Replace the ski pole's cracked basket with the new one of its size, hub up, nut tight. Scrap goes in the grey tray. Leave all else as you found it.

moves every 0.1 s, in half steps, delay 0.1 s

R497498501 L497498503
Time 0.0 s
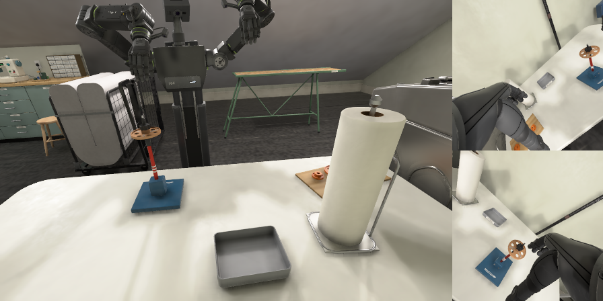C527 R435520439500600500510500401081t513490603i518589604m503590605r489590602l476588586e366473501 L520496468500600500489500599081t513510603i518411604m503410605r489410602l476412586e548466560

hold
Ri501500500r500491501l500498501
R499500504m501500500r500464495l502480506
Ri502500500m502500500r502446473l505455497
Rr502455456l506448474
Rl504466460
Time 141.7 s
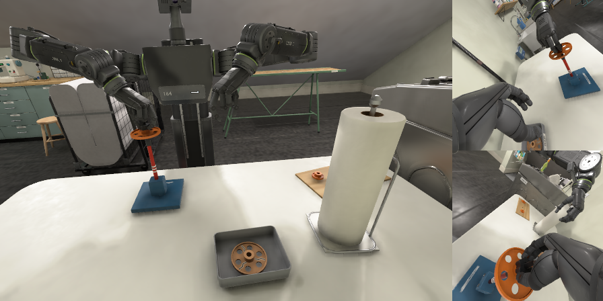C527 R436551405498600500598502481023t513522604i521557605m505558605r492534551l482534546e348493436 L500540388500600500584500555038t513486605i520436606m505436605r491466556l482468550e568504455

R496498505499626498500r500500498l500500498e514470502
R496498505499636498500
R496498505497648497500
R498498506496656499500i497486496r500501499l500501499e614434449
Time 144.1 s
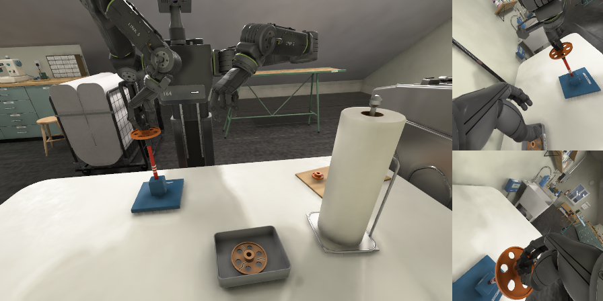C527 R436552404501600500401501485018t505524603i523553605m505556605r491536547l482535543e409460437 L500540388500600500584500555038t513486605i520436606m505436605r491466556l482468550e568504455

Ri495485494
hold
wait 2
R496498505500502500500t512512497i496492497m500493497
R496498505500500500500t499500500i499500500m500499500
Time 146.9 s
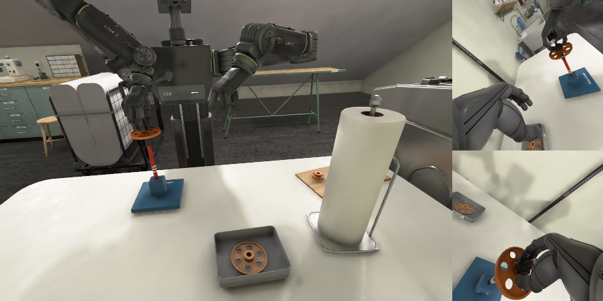C527 R436551405500600500480500402029t512518604i520560605m505560605r491534556l482533550e380462438 L499540388500600500584500555038t513486605i520436606m505436605r491466556l482468550e568504455

R498498501500510500500t500498501m500496501
R498498501500512500500m500496501
R497500503500534500500m500497500
R499500504500558500500t501509498i500495499m500497498r500500499e557492489
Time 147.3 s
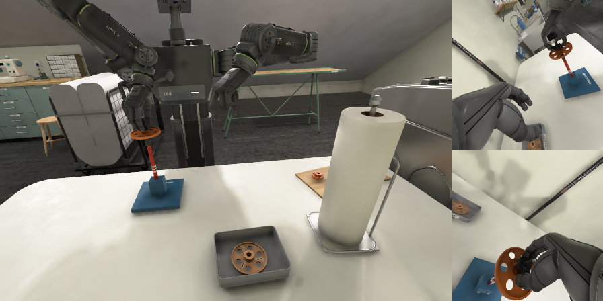C527 R436551405500600501475501403028t512517605i520560605m505556606r491534556l482533550e381462437 L499540388500600500584500555038t513486605i520436606m505436605r491466556l482468550e568504455

R499500504500588500500t502517496i499491498m500493496r500500497l501500498e590482497
R499500504500604500500t502522493i499489497m499490495
R499498504499598502500t503520494e585496495
R496498505499578502500i499490498m499486495r500500498l501500498e567496498
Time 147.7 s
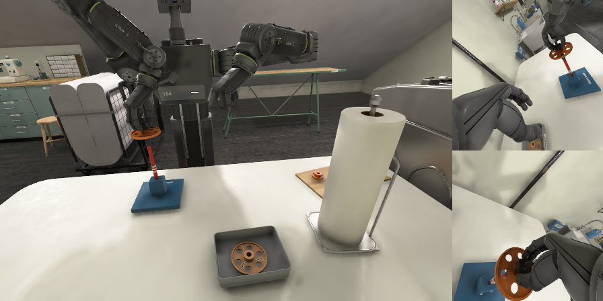C527 R436551404501600501439501421023t512522604i520558605m506558605r491534553l482533549e392460436 L500540388500600500584500555038t513486605i520436606m505436605r491466556l482468550e568504455

R496498507499548502500t505517496r500500498
Rt507517495i498491498r500500498l500500498
Rr500500498l500500498
Rt505516495i498490497m500492497r500500498
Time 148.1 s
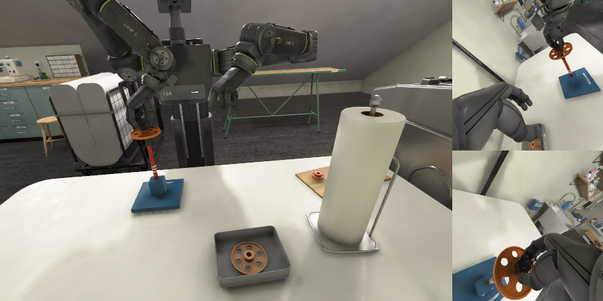C527 R436551405500600500416500446018t511524604i521556605m505553604r492534551l483533547e401460436 L499540388500600500584500555038t513486605i520436606m505436605r491466556l482468550e568504455

Rt505518495i498489497m500491497r500500498l500500498
Rt506519494r500501498
Rt503510498i499494499m500495499r500500499
R500498500t500500499i500501500m500500499r500500501l500500501
R500496500t500499500m500501500
Rt500499500i500502500m500502500
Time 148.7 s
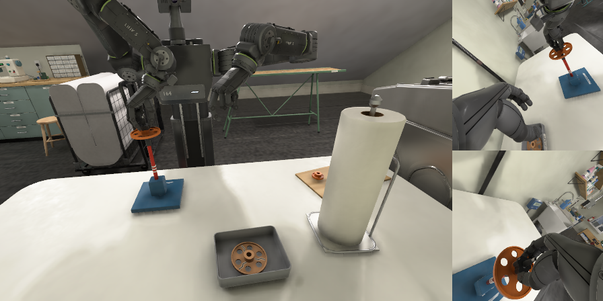C527 R436551405500600500415500447020t510522604i521556605m505554605r492534549l482533545e401460436 L499540388500600500584500555038t513486605i520436606m505436605r491466556l482468550e568504455

R500484500t501498500i500502500m500502500
R498466499499500498500t501498500i500503500m500503500e494482521
R498448499t502491500i499509500m500511499r500500502l500500501e495468538
R498436501t502486500i499512500m501517499e495462546
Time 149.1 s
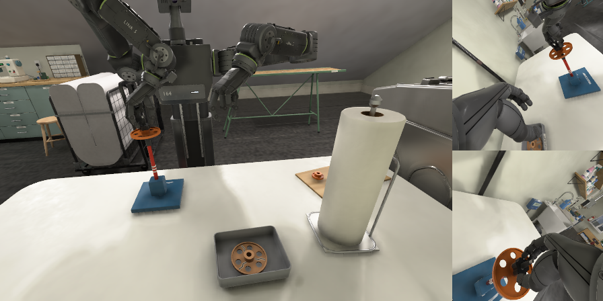C527 R436548405500600500415500447026t511520604i521559605m505557605r492534550l482533545e401459437 L499540388500600500584500555038t513486605i520436606m505436605r491466556l482468550e568504455

R489430503500490500500t501489501m500513500l500500501
R470426502500474500500r500500502l500500501
R446426499500458500500m500500501l500500501
R426432498500448500500m500499500r500500502l501500501
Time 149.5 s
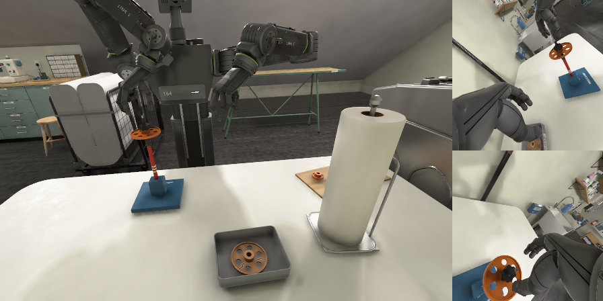C527 R434537405501600500419501441051t512508605i520570605m505571605r492534553l482533547e397453445 L500540388500600500584500555038t513486605i520436606m505436605r491466556l482468550e568504455

R418442497500446500500r500500502l501500501
R421452498500450500500l500500501
R440466500499462502500l500500501
R465480500r500500501l500500501
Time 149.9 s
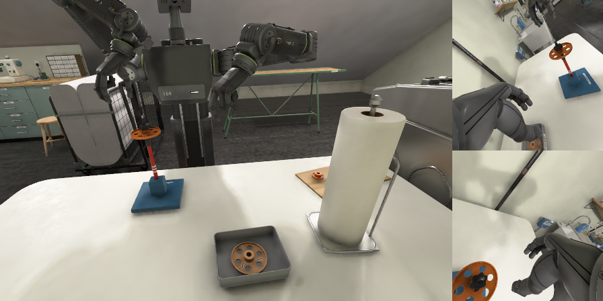C527 R422528404501600500439501420050t512508605i520570605m505570605r492533555l482533548e376452453 L499540388500600500584500555038t513486605i520436606m505436605r491466556l482468550e568504455

R483492501499490502500l500500501
Rl500500502
hold
hold
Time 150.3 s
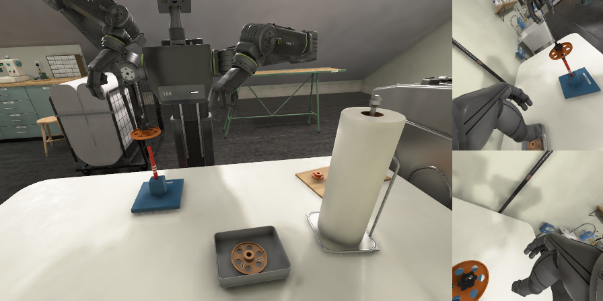C527 R419526404500600500445500416050t512508605i520570605m505570605r492533555l482533550e369453456 L499540388500600500584500555038t513486605i520436606m505436605r491466556l482468550e568504455

hold
hold
hold
hold
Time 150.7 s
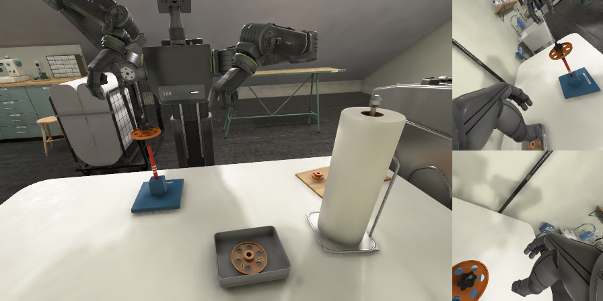C527 R418526404500600500445500416050t512508605i520570605m505570605r492533555l482533550e368453456 L499540388500600500584500555038t513486605i520436606m505436605r491466556l482468550e568504455

hold
hold
hold
hold
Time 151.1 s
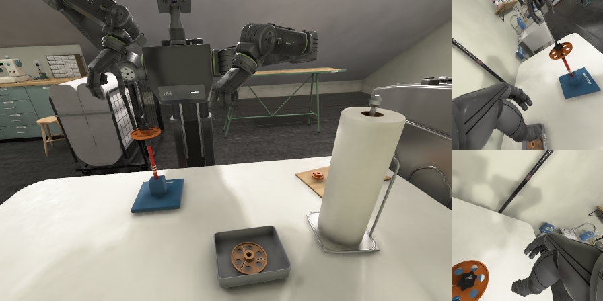C527 R418526404500600500445500416050t512508605i520570605m505570605r492533555l482533550e368453456 L499540388500600500584500555038t513486605i520436606m505436605r491466556l482468550e568504455

done
